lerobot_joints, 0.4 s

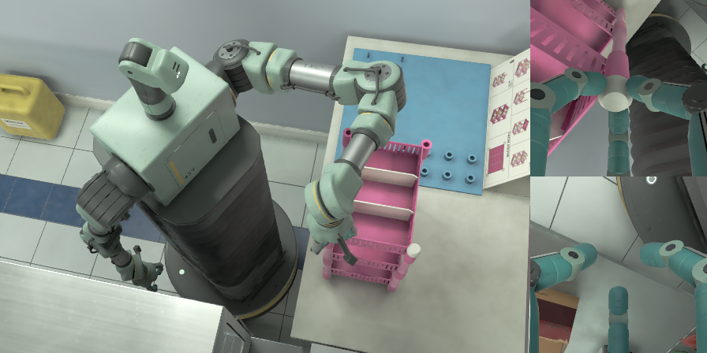R joints -25 11 -9 37 -139 17 117, -71 -290 478, -3 7 -100, 89 46 0, 40, tips 0 -28 147, 24 14 147, -24 14 147. L joints 109 18 -86 96 -113 122 -47, 454 40 1256, 0 2 -100, 9 -100 -2, 20, tips 0 15 144, 17 -9 145, -17 -10 145. Torso joints 504. Base. Camera 657 -258 2428, -32 25 -92, 76 65 -8
{"right_j1.pos": -25.4, "right_j2.pos": 11.2, "right_j3.pos": -9.2, "right_j4.pos": 36.5, "right_j5.pos": -138.7, "right_j6.pos": 16.8, "right_j7.pos": 116.9, "right_grip.pos": 28, "right_thumb_x.pos": 0.0, "right_thumb_y.pos": -28.1, "right_thumb_z.pos": 146.5, "right_index_x.pos": 24.2, "right_index_y.pos": 13.7, "right_index_z.pos": 146.6, "right_middle_x.pos": -24.2, "right_middle_y.pos": 13.8, "right_middle_z.pos": 146.6, "left_j1.pos": 109.3, "left_j2.pos": 17.9, "left_j3.pos": -86.4, "left_j4.pos": 96.2, "left_j5.pos": -113.1, "left_j6.pos": 122.1, "left_j7.pos": -46.8, "left_grip.pos": 14, "left_thumb_x.pos": 0.0, "left_thumb_y.pos": 15.2, "left_thumb_z.pos": 144.2, "left_index_x.pos": 16.8, "left_index_y.pos": -9.4, "left_index_z.pos": 145.1, "left_middle_x.pos": -16.9, "left_middle_y.pos": -9.8, "left_middle_z.pos": 145.0, "t1.pos": 504.3, "forward.pos": 0.0, "left.pos": 0.0, "turn_left.pos": 0.0}

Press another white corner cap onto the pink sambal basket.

{"right_j1.pos": -25.5, "right_j2.pos": 11.2, "right_j3.pos": -9.2, "right_j4.pos": 36.6, "right_j5.pos": -138.7, "right_j6.pos": 16.8, "right_j7.pos": 116.9, "right_grip.pos": 28, "right_thumb_x.pos": 0.0, "right_thumb_y.pos": -28.3, "right_thumb_z.pos": 146.7, "right_index_x.pos": 24.2, "right_index_y.pos": 13.7, "right_index_z.pos": 146.6, "right_middle_x.pos": -24.2, "right_middle_y.pos": 13.7, "right_middle_z.pos": 146.6, "left_j1.pos": 109.4, "left_j2.pos": 18.1, "left_j3.pos": -86.3, "left_j4.pos": 96.4, "left_j5.pos": -113.0, "left_j6.pos": 122.2, "left_j7.pos": -46.7, "left_grip.pos": 16, "left_thumb_x.pos": 0.0, "left_thumb_y.pos": 17.5, "left_thumb_z.pos": 144.4, "left_index_x.pos": 18.8, "left_index_y.pos": -10.5, "left_index_z.pos": 145.4, "left_middle_x.pos": -18.9, "left_middle_y.pos": -10.9, "left_middle_z.pos": 145.4, "t1.pos": 504.4, "forward.pos": -0.1, "left.pos": -0.2, "turn_left.pos": 0.0}
